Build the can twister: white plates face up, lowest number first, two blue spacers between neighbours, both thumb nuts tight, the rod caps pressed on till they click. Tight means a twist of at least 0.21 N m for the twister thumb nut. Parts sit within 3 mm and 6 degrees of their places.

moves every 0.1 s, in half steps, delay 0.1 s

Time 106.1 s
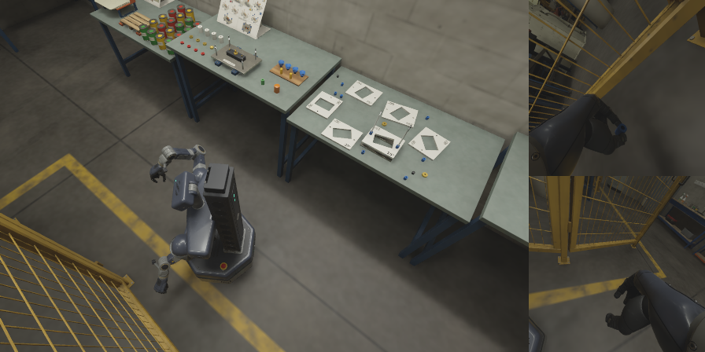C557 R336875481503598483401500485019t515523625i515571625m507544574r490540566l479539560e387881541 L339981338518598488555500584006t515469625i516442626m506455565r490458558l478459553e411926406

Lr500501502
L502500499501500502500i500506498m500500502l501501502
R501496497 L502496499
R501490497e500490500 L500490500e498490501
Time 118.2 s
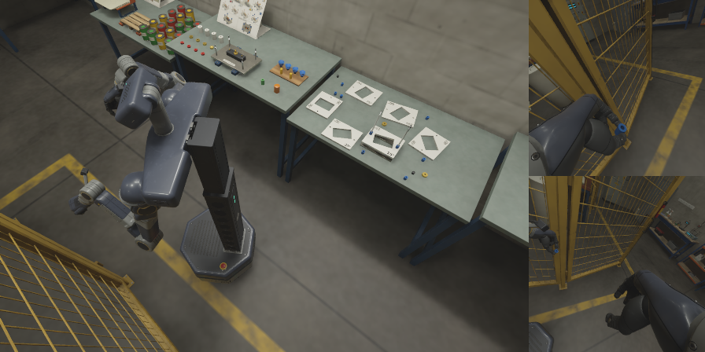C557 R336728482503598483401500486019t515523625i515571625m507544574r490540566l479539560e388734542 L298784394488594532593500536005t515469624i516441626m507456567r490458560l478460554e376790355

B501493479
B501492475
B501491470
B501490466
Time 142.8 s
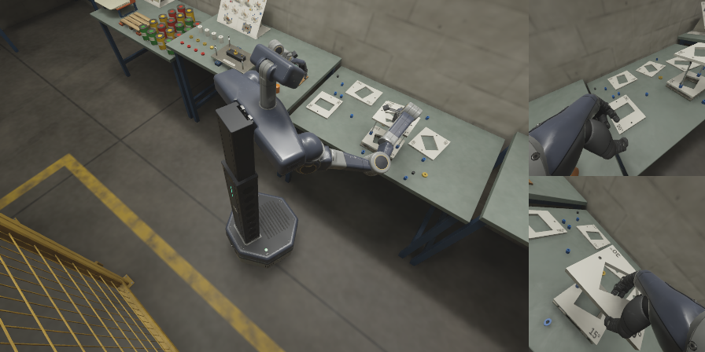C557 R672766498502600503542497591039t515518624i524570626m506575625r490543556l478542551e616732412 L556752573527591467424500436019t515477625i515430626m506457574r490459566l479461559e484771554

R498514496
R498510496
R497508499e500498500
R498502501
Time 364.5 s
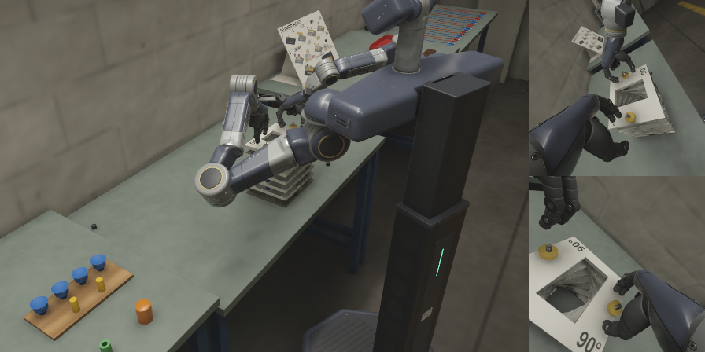C533 R522691630501600499410501544055t516513624i523583625m506583626r490541565l479539559e618632650 L495679587500600500477500403044t515483624i524424625m506424625r490460565l478461559e469668499

R513448508t499501500i501499500m501499500r500500501l500500501
R521458525t499492502i501501501m501500501l500500501
R525470536t499488502
R525480536
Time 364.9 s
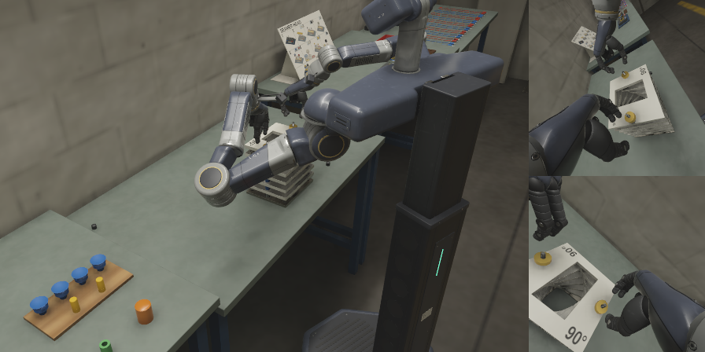C533 R525682633501600499410501544042t515520624i524577626m507577625r490540566l479539560e622627649 L495679587500600500477500403044t515483624i524424625m506424625r490460565l478461559e469668499

R519488525
R510494511
hold
hold
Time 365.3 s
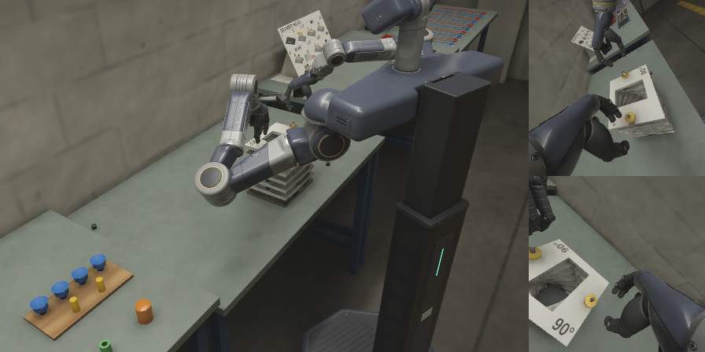C533 R528679638500600499410501544043t515518624i524576626m507576625r490540566l479539560e628627649 L495679587500600499477499403044t515483624i524424625m506424625r490460565l478461559e469668499

hold
Rt500499500i500501500
Rt500494501i499507501m499492496
Rt500484502i496517501m498476482
Rt500476500i495524499m499472466
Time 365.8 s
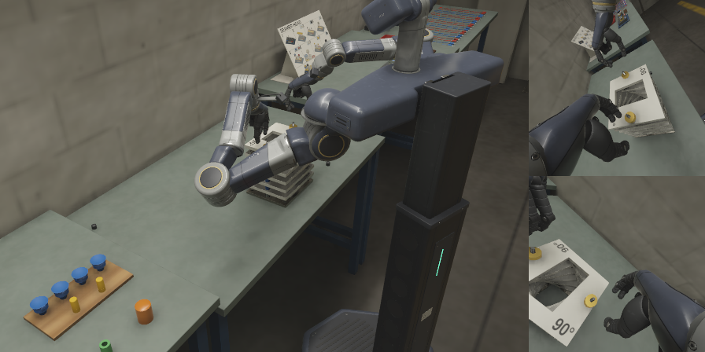C533 R528679638501600499410501544047t515514625i523581627m506570622r490540566l479539560e628627649 L495679587500600499477499403044t515483624i524424625m506424625r490460565l478461559e469668499

Rt500478498i494521497m501479457
Rt500486497i495511497m501491473
Rm501498486
Rm500500495
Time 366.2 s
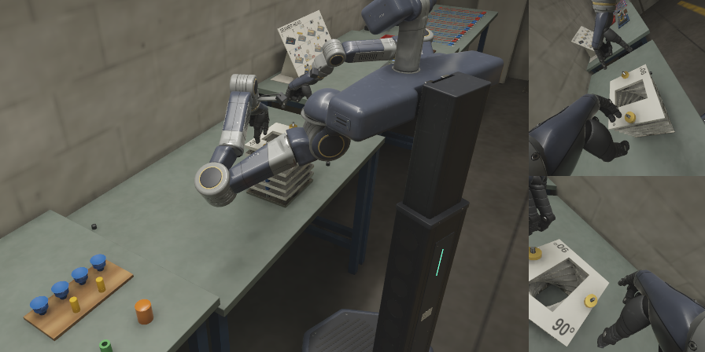C533 R528679638501600499410501544070t515489623i516605624m506543578r490540566l479539560e628627649 L495679587500600499477499403044t515483624i524424625m506424625r490460565l478461559e469668499

Rm500500497
Li500499500
Lt500505501i499493501m500508497
Lt500515501i496483501m499524482
Lt500524500i495478500m499528466
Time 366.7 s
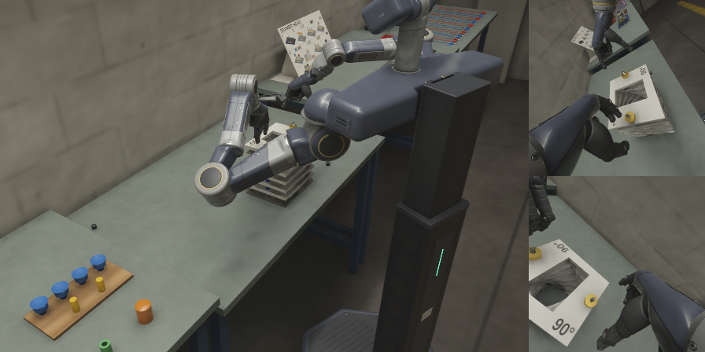C533 R528679638501600499410501544072t515488623i516605624m506543575r490540566l479539560e628627649 L495679587500600499477499403045t515484625i524421626m506426624r490460565l478461559e469668499

Lt500523498i494479497m500521457
Li495488497m501509473
Lm501501488
Lm501500495
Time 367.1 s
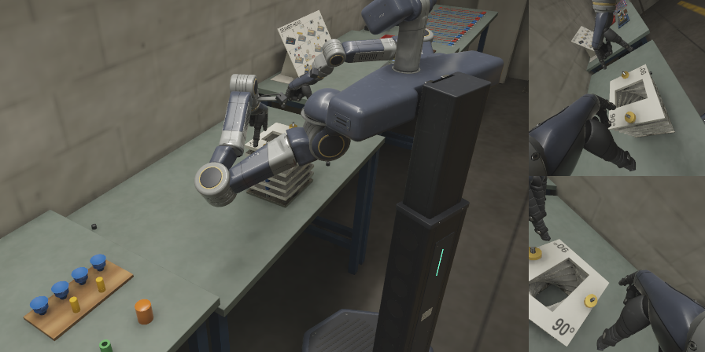C533 R528679638501600499410501544072t515487623i516605624m506543575r490540566l479539560e628627649 L495679587500600499477499403069t515510624i517396625m506456579r490460565l478461559e469668499

hold
R499502504500502500500t500506502i499494502e496496499 L496498495t500495501i499506502
R496512520499508503500t500512501i499489501e498502501 L480496490500496500500t500489501i499512502
R494522540497514503500t500511501i500488501 L460494482500494500500t500486501i500512501
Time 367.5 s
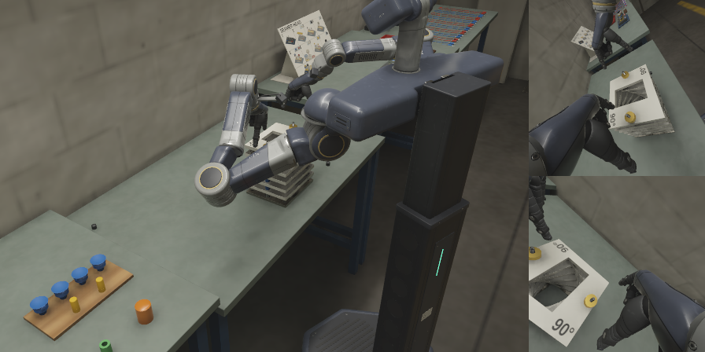C533 R528680639501600499410501544070t515489623i515604624m506543575r490540566l479539560e628627649 L494679586500600499477499403070t515510624i515396624m507456575r490460565l478461559e469668498

R490532558495518504500t500511500i500489500 L440492474500492500500t500488500i500511500
R485540575494524506500t500511500i500489500 L425490466500490500500t500489500i500510500
R481548589492530507500t500512500i500489500e489540506 L411488461500488500500t500488500i500511500e511496463
R480554597491532510500t500511500i500489500e482540504 L406486460500488500500t500488500i500510500e508490468
